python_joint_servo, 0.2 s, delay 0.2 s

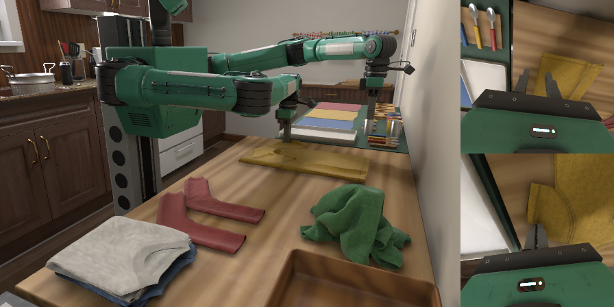R joints 87 -7 -91 87 -93 88 -86, 466 195 20, 0 3 -100, -1 -100 -3, 3. L joints 103 22 -99 61 102 -92 39, 747 164 144, 0 0 -100, 0 -100 0, 35. Torso joints 497. Base. Camera 775 -951 352, -41 86 -32, 90 43 -1
right.servo_j([1.519, -0.119, -1.587, 1.513, -1.628, 1.530, -1.503])
right.gripper.move(0.003)
left.servo_j([1.790, 0.375, -1.722, 1.058, 1.784, -1.608, 0.675])
left.gripper.move(0.035)
torso.move(0.497)
base.move(0.000, 0.000, 0.000)

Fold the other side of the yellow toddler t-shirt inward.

right.servo_j([1.530, -0.070, -1.548, 1.573, -1.620, 1.510, -1.494])
left.servo_j([1.756, 0.363, -1.753, 1.072, 1.779, -1.549, 0.696])
